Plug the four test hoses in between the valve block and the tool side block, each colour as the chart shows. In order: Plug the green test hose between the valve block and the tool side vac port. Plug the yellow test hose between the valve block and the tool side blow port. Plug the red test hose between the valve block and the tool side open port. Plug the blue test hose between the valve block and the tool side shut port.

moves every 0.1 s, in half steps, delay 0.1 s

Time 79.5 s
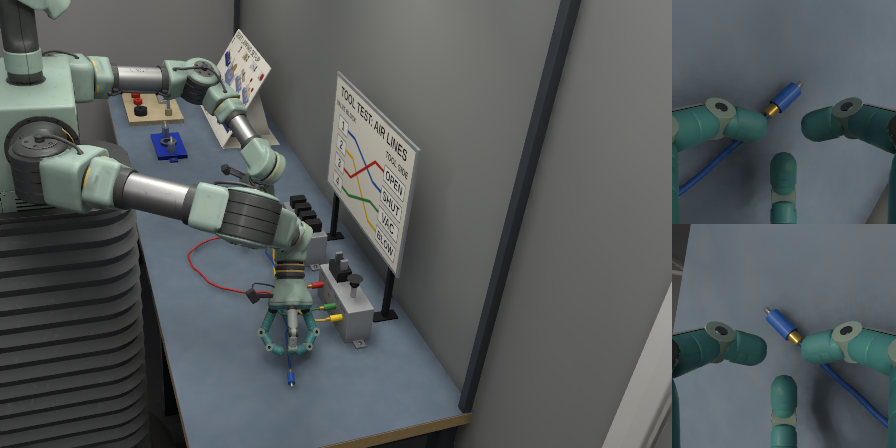C531 R497734512508577436490564576026t500479632i518510633m482510633e475647496 L463734664481576562478435573026t500521632i518490632m482489632e426654667

R500526478501502498500 L487528523498504499500
R499526483 L489528521
R499524487t500505500i496498499m504498499 L492524516t500495500i497502500m503502500
R498518492t500506500i495497499 L495520508i496502500m504503500
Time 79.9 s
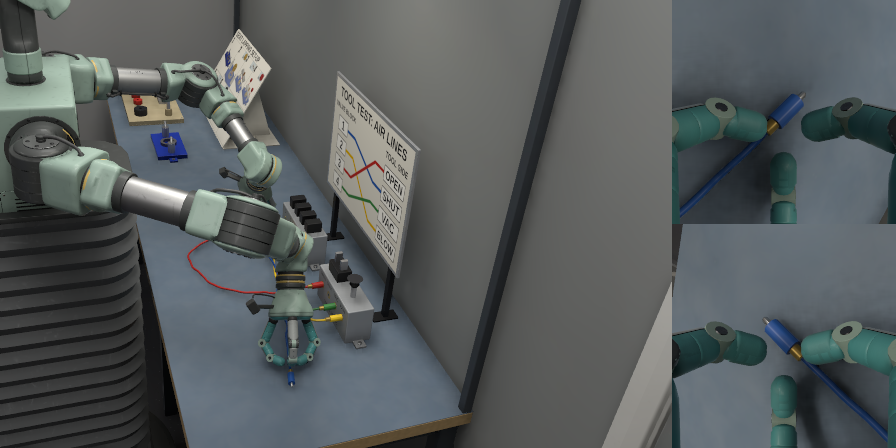C531 R498738509508577436490564576026t500479632i518510633m482510633e474650494 L461738667482577562479436574026t500521632i518490632m482489632e424658670

R499512494m505497500 L497514505t500495500
R498508499t500504500i496498500m504498500 L497510501t500496500i496502500m504503500
R497506501t500503500i496498500m504498500 L497506501t500496500i496502500m504502500
R497506501t500503500i496498500m504497500 L497506501m504502500
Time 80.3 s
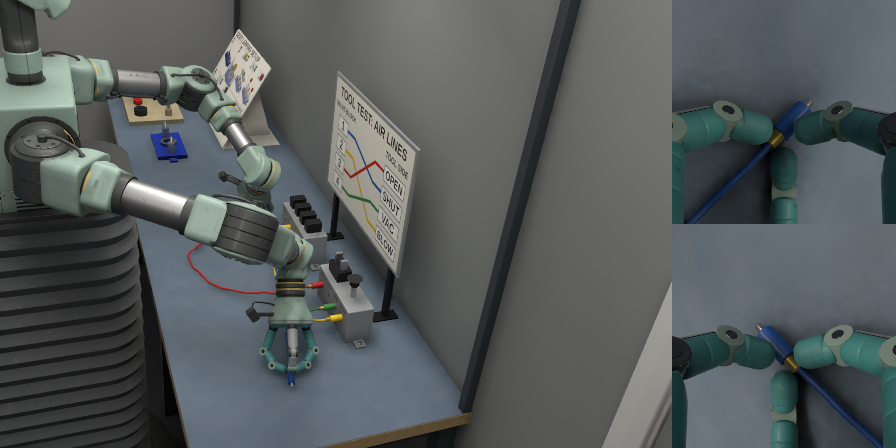C531 R498742508508577436491564576016t500485632i514508632m486508632e474653493 L461742669482577562479436574017t500516632i515492632m485492632e423660670

R497506501t500504500i496498500m504498500 L497506501t500496500i496502500m504502500
R497506501t500504500i496498500m504498500 L497506501t500496500i496502500m504502500
Rt500499500i496498500m501501500 L497508501t500501500m504502500
R498508499t500503498i495498497m505498496 Lt500500499i499500500m501500500
